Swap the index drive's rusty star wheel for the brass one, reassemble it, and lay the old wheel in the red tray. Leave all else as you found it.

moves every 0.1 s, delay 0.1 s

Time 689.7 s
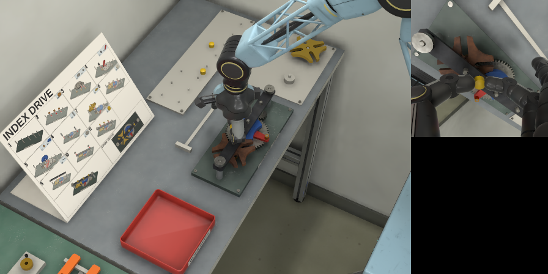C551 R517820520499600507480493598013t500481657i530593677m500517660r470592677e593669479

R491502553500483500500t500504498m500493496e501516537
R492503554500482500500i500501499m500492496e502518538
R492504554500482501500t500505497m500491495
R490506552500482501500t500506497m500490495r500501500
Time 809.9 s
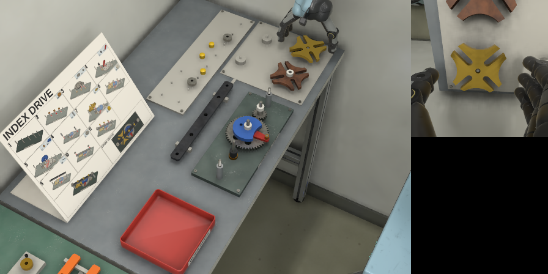C551 R581830619500600500413500550135t500419676i530578678m500577678r470578678e639701538

R501509500501500501500t500502500i500499500m500499500r500499500
R501519501t500505500i500496500m500496500r500495500
R501521501501500500500t500508500i500492500m500492500r500492500
R500516500t500510500i500490500m500490500r500490500
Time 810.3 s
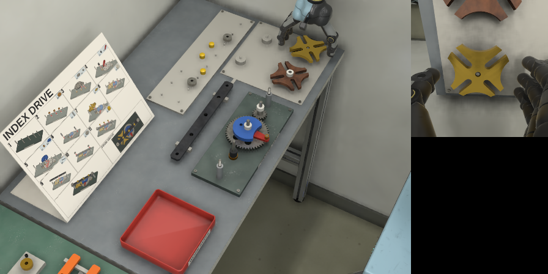C551 R581835619500600501413499550130t500422676i530576678m500575678r470575678e639702540

R500507499t500509500i500489500m500489500r500489500
Rt500507500i500489500m500489500r500489500
Rt500506500i500489500m500489500r500489500
Rt500506500i500489500m500489500r500489500
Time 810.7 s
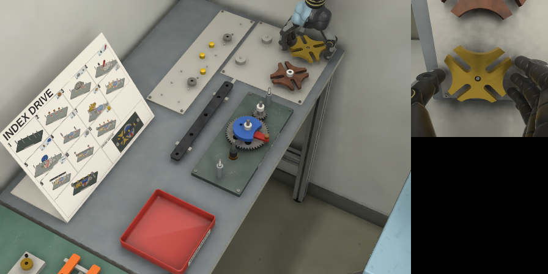C551 R581838619500600502413499550107t500432676i530562678m500562678r470562678e638704541

Rt500507500i500489500m500489500r500488500
Rt500502500i500501500m500496500r500501500
Rt500503500m500495500
R501500499t500504500m500495500
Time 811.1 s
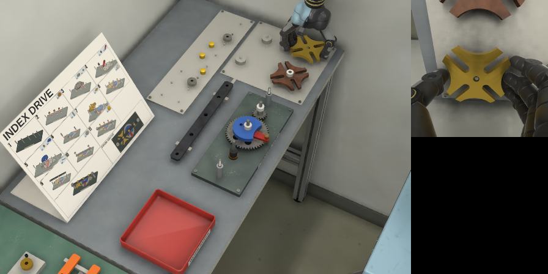C551 R581838619500600502413499550092t500436676i530557678m500552678r470557678e638704541

Rt500506500
Rt500506500m500495500
Rt500505500m500495500
Rt500504500m500500499
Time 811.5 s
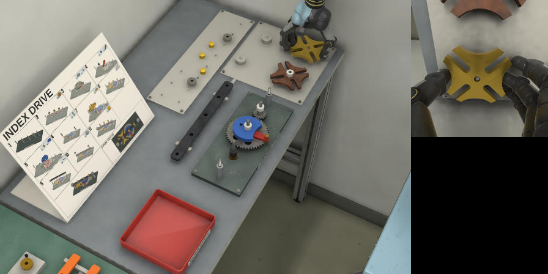C551 R581838619500600502413499550082t500442676i530559678m500547678r470559678e638704541

Rt500499500
Rt500508499i500495500m500495499r500495500
Rt500517499i500490500m500489499r500490500
Rt500524497i500487500m500486499r500487500
hold
R500496500t500525496i500486499m500484498r500486499
R500489500t500525497
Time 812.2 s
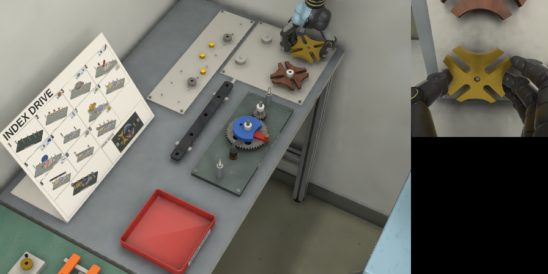C551 R581839619500600502413499550078t500445676i530556678m500546678r470557678e638704541

R498479497
R496469493e505484488
R490466482
R482471468
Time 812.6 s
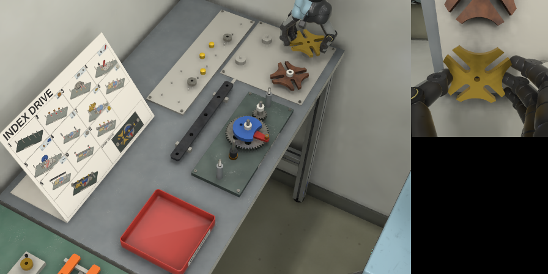C551 R579828615500600502413499550078t500445676i530556678m500546678r470556678e639697536

R473477455
R470479449
R470480446499500500500e489475472
R469481446
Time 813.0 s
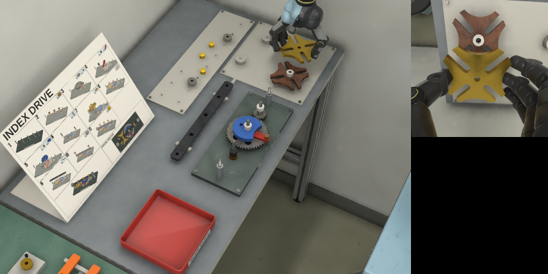C551 R568820597500600502413499550078t500445676i530556678m500546678r470556678e635688526

R468485445
R467492445
R467497445e483488482
R467499445e483491484
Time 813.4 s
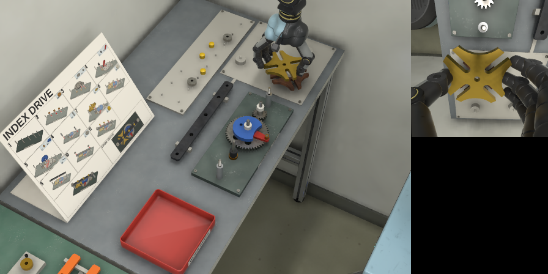C551 R554815573499600502413499550078t500445676i530556678m500546678r470556678e628678514

R467499445
R466499444499500500500
R467498445
R468499446
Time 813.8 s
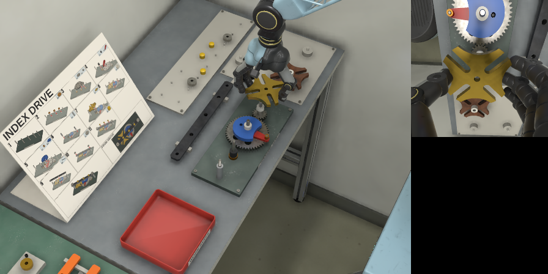C551 R540816548500600501413499550078t500445676i530556678m500546678r470556678e620674506

R470499449499499500500e482498489
R472499454
R475499459499500500500
R478499463
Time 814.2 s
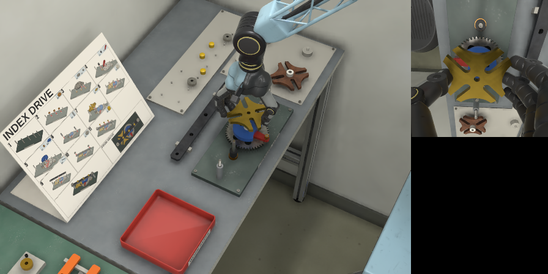C551 R525816525500600501413500550078t500445676i530556678m500546678r470556678e609672498

R481500469
R485502475
R489505482
R494508489
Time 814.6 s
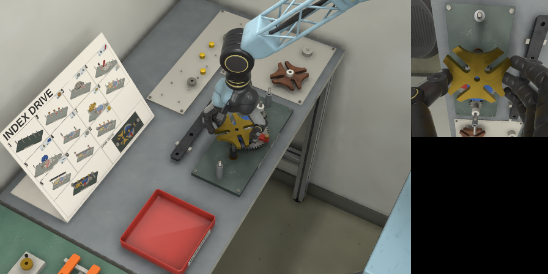C551 R519817514500600500413500550078t500445676i530556678m500546678r470556678e605672496

R497507495
R499503499
hold
hold
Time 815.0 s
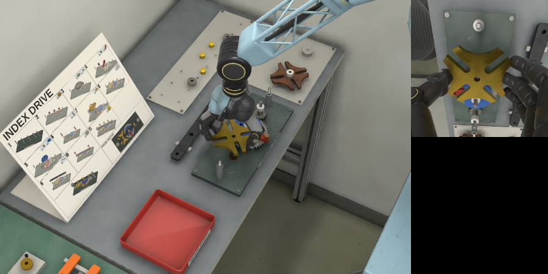C551 R518820512500600500413500550078t500445676i530556678m500546678r470556678e602673496

hold
R501500500
R501502500
R501503500
R500504500
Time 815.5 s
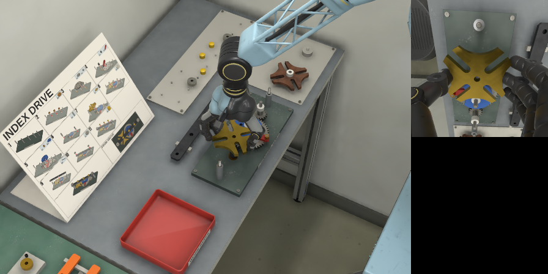C551 R518821512500600500413500550078t500445676i530556678m500546678r470556678e601674497

R500504500
R500504500501500500500
R501504500
R500504500e498504505
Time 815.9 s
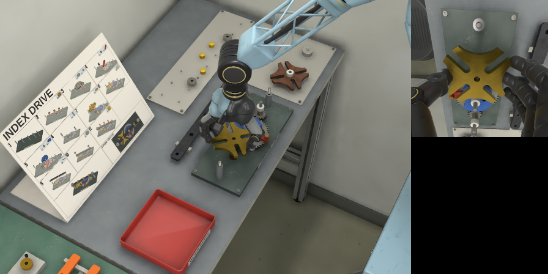C551 R518824512500600501413500549078t500445676i530556678m500546678r470556678e600674497

R500504500
R500504501
R500504500
R500504500
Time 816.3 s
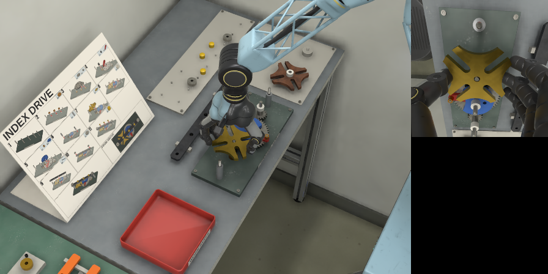C551 R518826512500600501413500549078t500445676i530556678m500546678r470556678e599675499

R500503500
R500503500
R500504500
R500504500
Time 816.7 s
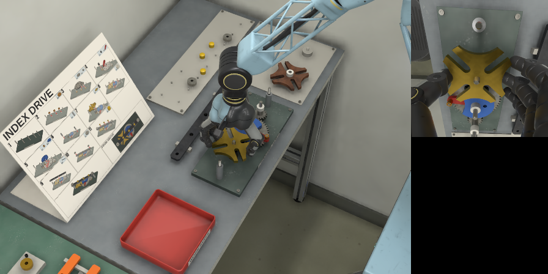C551 R518828512500600501413500550078t500445676i530556678m500546678r470556678e598676500

R500504500
R500504500
R500504501
R500503501
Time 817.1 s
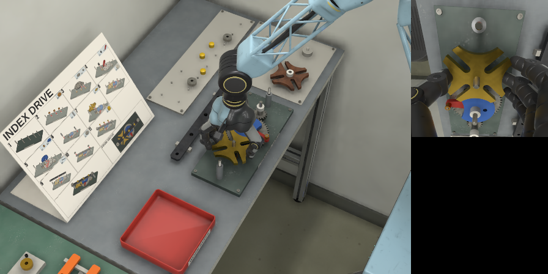C551 R518831512500600501413500549078t500445676i530556678m500546678r470556678e596678501

R500503500
R500504500
hold
hold
